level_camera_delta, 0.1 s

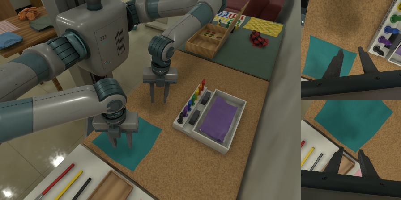R -100 567 280, 0 100 0, 100 0 -2, 45. L 39 566 494, 0 100 0, 100 0 -3, 45. Base. Camera 711, 0 76 66, 100 0 0

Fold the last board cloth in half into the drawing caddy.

R475508506500523500500 L468508495500524500500 B500500500
